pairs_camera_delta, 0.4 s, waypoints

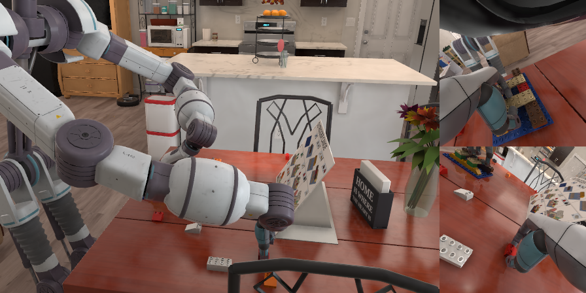R 126 298 1044, -1 93 37, 16 -36 92, 12, tips 21 35 153, 24 81 154, 9 54 83. L -161 132 1398, 6 86 51, 99 2 -14, 12, tips 25 -35 133, 26 -79 134, 9 -56 79. Base. Camera 1452, 1 -93 -36

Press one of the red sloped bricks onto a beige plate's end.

R: position x=+1 y=+0 z=-1 rotation rx=-0.1 ry=+0.1 rz=-0.1 grip=-12 thumb thumb_x=+2 thumb_y=+23 thumb_z=-7 index index_x=+3 index_y=-23 index_z=-7 middle middle_x=+0 middle_y=+0 middle_z=-4 | L: position x=+0 y=+2 z=+0 grip=-12 thumb thumb_x=+2 thumb_y=-19 thumb_z=-8 index index_x=+3 index_y=+16 index_z=-7 middle middle_x=+0 middle_y=+1 middle_z=+1 | base forward=+0 left=+0 turn_left=+0.0
